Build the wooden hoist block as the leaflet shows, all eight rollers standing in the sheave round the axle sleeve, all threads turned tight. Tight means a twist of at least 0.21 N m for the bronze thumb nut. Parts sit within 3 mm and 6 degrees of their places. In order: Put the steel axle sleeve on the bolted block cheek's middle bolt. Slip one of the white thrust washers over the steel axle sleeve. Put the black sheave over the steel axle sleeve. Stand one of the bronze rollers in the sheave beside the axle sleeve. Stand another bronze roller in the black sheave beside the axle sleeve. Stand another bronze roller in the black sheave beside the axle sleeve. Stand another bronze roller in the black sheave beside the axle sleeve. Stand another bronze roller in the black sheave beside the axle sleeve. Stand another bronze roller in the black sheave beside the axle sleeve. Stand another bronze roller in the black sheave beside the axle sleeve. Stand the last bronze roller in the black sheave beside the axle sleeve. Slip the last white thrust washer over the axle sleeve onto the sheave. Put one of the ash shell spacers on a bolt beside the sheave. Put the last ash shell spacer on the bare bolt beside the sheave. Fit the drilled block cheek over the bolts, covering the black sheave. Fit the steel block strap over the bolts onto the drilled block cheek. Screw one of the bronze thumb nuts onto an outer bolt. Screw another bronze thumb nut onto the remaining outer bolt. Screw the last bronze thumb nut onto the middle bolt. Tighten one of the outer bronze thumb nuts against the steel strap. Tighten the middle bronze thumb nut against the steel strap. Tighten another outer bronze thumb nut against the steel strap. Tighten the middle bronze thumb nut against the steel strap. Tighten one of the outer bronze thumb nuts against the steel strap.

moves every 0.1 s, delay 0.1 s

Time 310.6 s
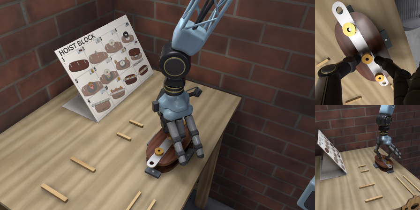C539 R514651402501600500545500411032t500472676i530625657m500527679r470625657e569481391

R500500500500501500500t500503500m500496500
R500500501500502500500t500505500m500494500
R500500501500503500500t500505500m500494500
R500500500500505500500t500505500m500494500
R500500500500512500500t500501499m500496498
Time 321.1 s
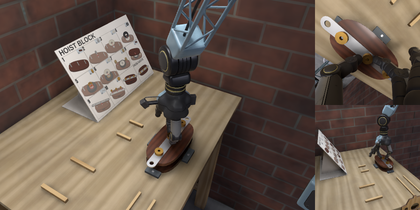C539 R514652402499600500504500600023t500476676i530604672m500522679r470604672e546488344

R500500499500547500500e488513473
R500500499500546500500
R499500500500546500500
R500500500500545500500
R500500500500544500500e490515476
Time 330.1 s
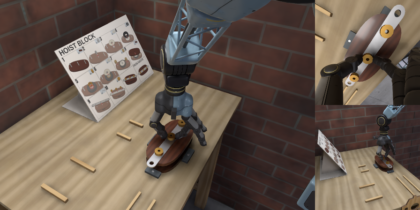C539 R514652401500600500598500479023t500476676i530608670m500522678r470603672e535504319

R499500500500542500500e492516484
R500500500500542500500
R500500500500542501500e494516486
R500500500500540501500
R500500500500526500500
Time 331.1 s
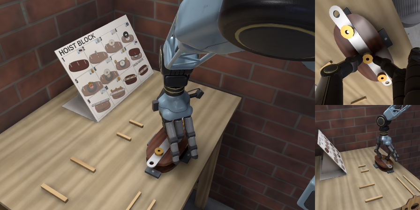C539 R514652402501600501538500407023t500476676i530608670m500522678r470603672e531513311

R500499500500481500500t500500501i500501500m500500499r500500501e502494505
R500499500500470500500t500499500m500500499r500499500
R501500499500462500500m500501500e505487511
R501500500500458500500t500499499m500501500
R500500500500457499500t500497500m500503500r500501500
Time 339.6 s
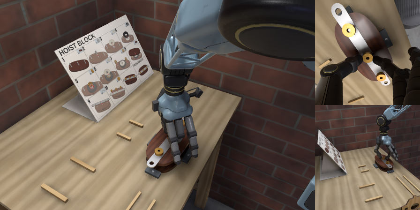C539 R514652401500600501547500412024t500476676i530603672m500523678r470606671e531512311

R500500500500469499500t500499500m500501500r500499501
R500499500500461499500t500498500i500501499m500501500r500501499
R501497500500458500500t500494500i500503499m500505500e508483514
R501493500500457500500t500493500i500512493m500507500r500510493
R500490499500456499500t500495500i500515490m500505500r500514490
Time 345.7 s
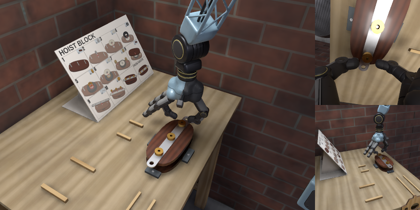C539 R524651419500600500405500531035t500470658i530625657m500528660r470625657e558482372

R500509500500510500500
R500510499500512500500
R500510499500510500500
R500509500501506500500
R500506501501503500500
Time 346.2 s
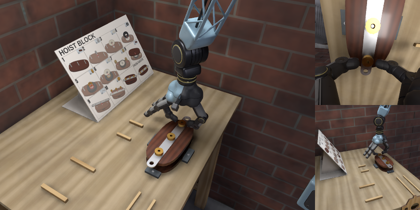C539 R524656418500600500412500548035t500470658i530625657m500528660r470625657e554486372

hold
hold
Rm500498500
Rt500504500m500495500
Rm500495500
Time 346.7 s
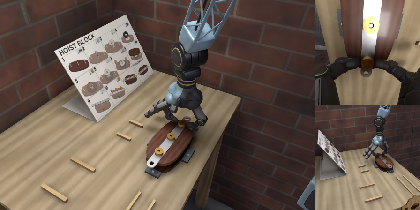C539 R524657418500600500413500549031t500471658i530625657m500525660r470625657e553486372

Rt500504500m500495500
Rt500504500m500495500
Rm500499500
Rt500504499
Rt500502498i500498502m500493497r500499501
Rt500507495i500494505m500484492r500496504
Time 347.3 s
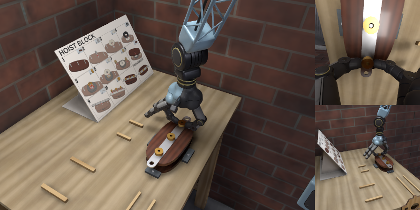C539 R524657418500600500413500549024t500476658i530624657m500523660r470624657e553486372

Rt500511493i500493506m500478488r500492507
Ri500492506r500491507
R501498499499504501500t500512494i500492506m500479489r500492506
R501498499499509501500i500492506r500492506
R501498499500512501500i500492505r500492505
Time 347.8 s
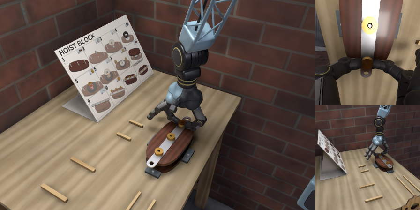C539 R524657418499600499417500556021t500476657i530611667m500520659r470612668e553486373

R500498499500512500500i500492505r500492505
R500499500500512500500i500492505
R500499500500512500500i500492505r500494503
R500498500500512500500i500492504r500494503
R500499500500512500500r500494503
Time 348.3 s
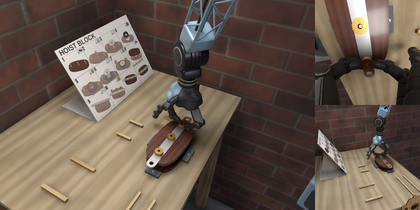C539 R524657418499600499431500572021t500476658i530600674m500520660r470602673e552486370

R500499500500509500500i500496502r500494503
R500499500500506500500i500497501
R500499500500505500500
R500499500500504500500r500497501
R500499500500504500500
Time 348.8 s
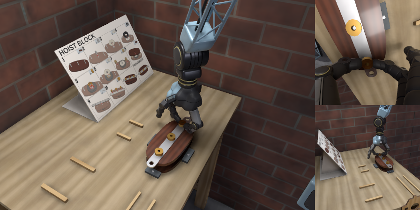C539 R524657418499600499439500579021t500476658i530595676m500520660r470596676e551487369

R500499500500505500500
R500499500500505500500e496502492
R500499500500505500500e496502492
R500499500500505500500e498501495
R500499500500504500500e499500497
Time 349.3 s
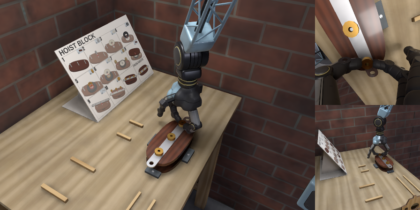C539 R524657418499600499446500584021t500476658i530595676m500520660r470594677e550487367

R500499500500504500500e499500497
R500499500500505500500e499500497
R500500500500499500500
hold
hold
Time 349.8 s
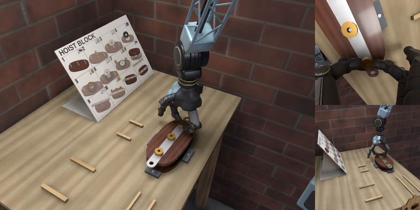C539 R524657418499600500446500584021t500476657i530595676m500520660r470594677e550487367

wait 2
Rt500506497m500489495
Rt500499500m500499500
Rm500500501
Rm500501500
Rt500499500
Rm500501499
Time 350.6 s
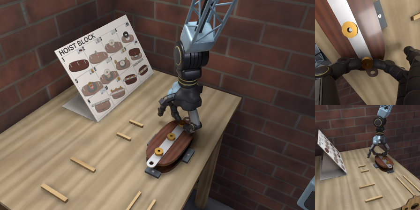C539 R524657418499600500447500585026t500474658i530595676m500523660r470594677e550487367

Rt500495500i500502499m500504499r500502499
Rt500494500i500514492m500506499r500515492
Rt500496500i500520489m500505500r500520489
Rt500499500i500518489m500502500r500520488
Rt500501500i500513491r500515489
Ri500511492r500510492
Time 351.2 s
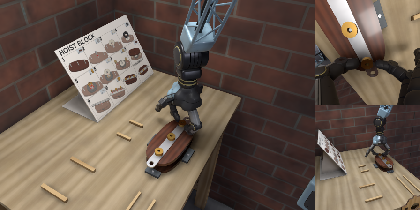C539 R524657418499600500447500585035t500470657i530616664m500528660r470617663e550487367

Ri500508494r500507494
hold
Ri500501499
R500495500r500501499
R500488500
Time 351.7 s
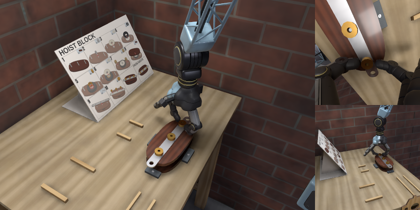C539 R524657418499600500447500585034t500470658i530624658m500528660r470624657e550487367

R499486497500496500500i500501499
R497490494500490500500
R495495492500485499500
R493499490500482499500
R492500488500482500500
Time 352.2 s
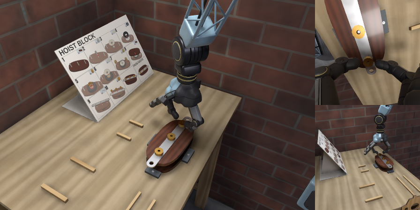C539 R522652415499600499431500572034t500470658i530625657m500528660r470624657e553484364

R493500489500482500500
R493500489500481500500
R492500488500481500500
R492499488500481499500
R492499488500481499500e499499494
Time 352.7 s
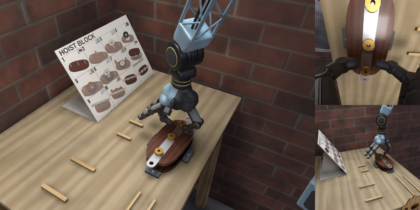C539 R518652408500600499409500542034t500470658i530625657m500528660r470624657e554483364

R492500488500481500500e499499495
R493500488501482500500e501499498
R494500490501484500500e502499499
R494500491500486500500e501499500
R496500494500491500500
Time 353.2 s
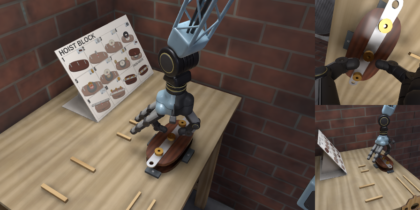C539 R514652402500600500401500511034t500470658i530625657m500528660r470624657e555482362

hold
hold
hold
R500505501499498500500
R501510501499496500500
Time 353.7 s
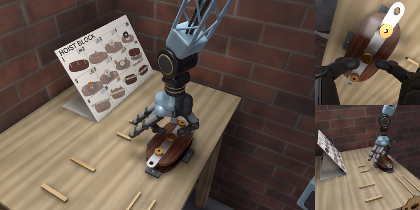C539 R514653402500600500400500507034t500470658i530625657m500528660r470624657e554482363

R501512501
R500510500500498501500
R500506499
hold
hold
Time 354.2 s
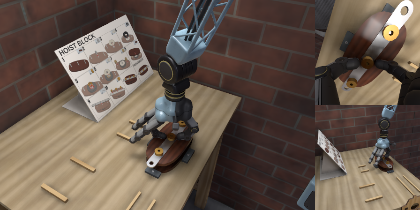C539 R514657402499600500400499503034t500470658i530625657m500528660r470624657e553485366

hold
Rt500503500m500497500
Rt500505500m500496500
Rm500496500
Rt500503500m500496500
Rt500503500m500496500
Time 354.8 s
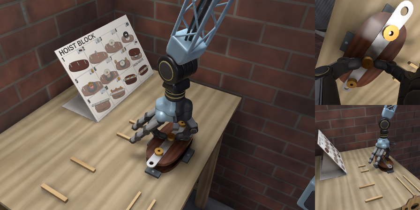C539 R514657402499600500400499503025t500475658i530625657m500523660r470624657e553485367

Rt500498500m500499500
Rt500502498i500497502m500494497r500498502
Rt500507496i500493506m500486493r500493506
Rt500512494i500493506m500481490r500493506
Ri500492506r500492506
R501499500500503500500t500512495i500492506m500481491r500492506
R501499500500507499500i500492506r500492506
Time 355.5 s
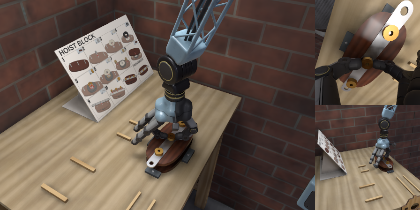C539 R514657402499600500400499504021t500476657i530615664m500521659r470616664e553485366

R501499500500511499500i500492505r500492505
R501499500500512500500i500492505m500480490r500492505
R501499500500512500500i500492505r500492505
R500499500500512500500i500492505r500492505
R500499500500512500500
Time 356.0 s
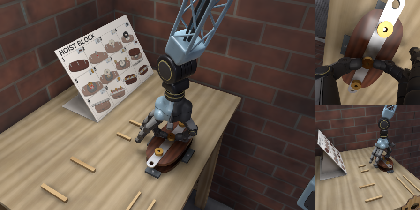C539 R514657402500600500403501524021t500477657i530603672m500521659r470604672e551485363

R501499500500512500500
R501499500500512500500e497501492
R501499500500512500500
R500499500500512500500
R501499500500512500500
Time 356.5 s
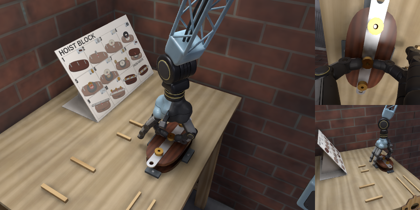C539 R514657402500600499411501545021t500477657i530599675m500521659r470599675e549486360

R501499500500509501500
hold
R500499500500501500500
hold
hold
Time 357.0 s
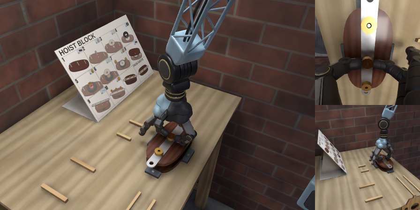C539 R514657402500600499416500554021t500477657i530599675m500521659r470599675e549486359

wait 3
R501498500
hold
hold
Rt500508496m500484492
Rt500503499m500494498
Rt500499500m500499500
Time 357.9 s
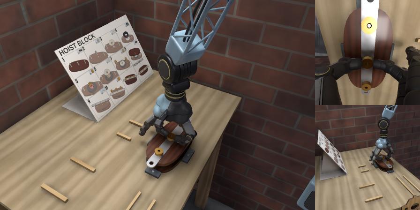C539 R514657402500600499416500554022t500476658i530599675m500521660r470599675e549486359

Rm500500499
Rt500499499m500500499
Rm500500499
R500500500t500497499m500502499
Rt500494500i500508495m500504499r500508495
Rt500496501i500515491m500505500r500515491
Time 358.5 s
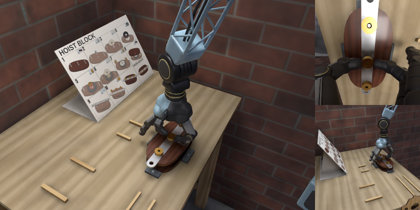C539 R514657402500600499416500554029t500472657i530600674m500525659r470601674e549486359

Ri500516490m500503501r500516490
Ri500514490m500501501r500513490
Ri500509493r500508493
Rr500508493
Ri500505496r500510491
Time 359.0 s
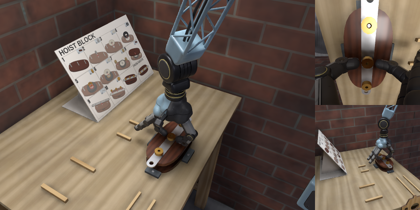C539 R514657402500600499416500554035t500470658i530620661m500528660r470618663e549486359

Ri500505496
R500499500r500505496
R500492499r500505496
R500486499500499500500
R498488496500494500500r500501499
